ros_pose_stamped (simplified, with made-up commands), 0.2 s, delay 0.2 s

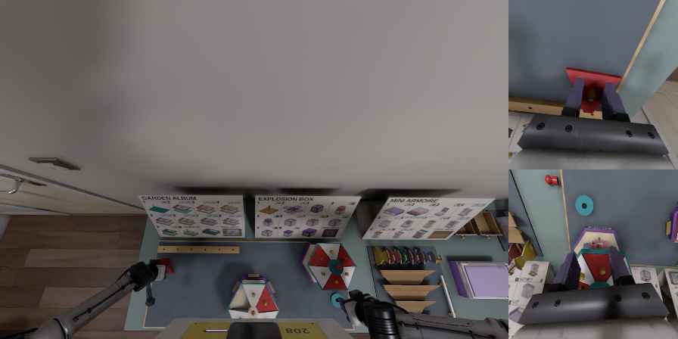R 22 -337 214, 0 0 -100, -25 97 0, 48. L 100 418 47, 0 0 -100, 0 100 0, 31. Base. Head 0 69. Camera 216 0 994, 36 0 -93, 0 -100 0
right_pose: {position: {x: 0.0221, y: -0.3367, z: 0.2144}, orientation: {x: 0.128, y: -0.992, z: -0.001, w: 0.000}}
right_gripper: {position: 0.0477}
left_pose: {position: {x: 0.1000, y: 0.4181, z: 0.0470}, orientation: {x: 0.001, y: -1.000, z: -0.002, w: 0.002}}
left_gripper: {position: 0.0315}
base: {forward: 0.0000, left: 0.0000, turn_left: 0.000}
head: {pan: 0.001, tilt: 1.198}

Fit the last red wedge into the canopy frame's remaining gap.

right_pose: {position: {x: 0.0224, y: -0.3366, z: 0.2143}, orientation: {x: 0.128, y: -0.992, z: -0.001, w: 0.000}}
left_pose: {position: {x: 0.1001, y: 0.4180, z: 0.0472}, orientation: {x: 0.001, y: -1.000, z: -0.002, w: 0.002}}
left_gripper: {position: 0.0021}
base: {forward: 0.0000, left: -0.0002, turn_left: 0.000}
